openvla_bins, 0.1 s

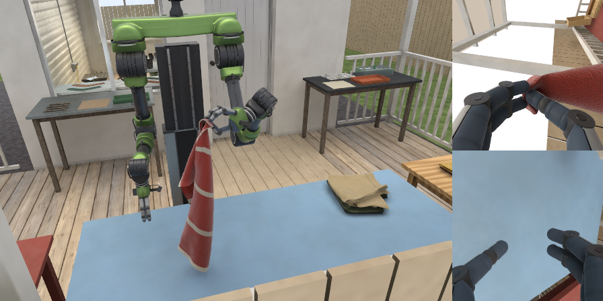R -354 296 1455, 15 99 -4, 19 -7 -98, 50, tips 0 -34 146, 12 33 147, -12 32 147. L -53 -101 1101, -82 8 -56, -14 93 34, 0, tips 0 6 142, 12 -6 144, -12 -6 144. Base. Camera 1857, -4 -89 -45

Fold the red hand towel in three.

128 128 128 128 128 128 101 128 128 128 128 128 128 128 128 128 128 128 128 128 128 128 1 128 128 128 128 128 128 128 128 128 128 128 128
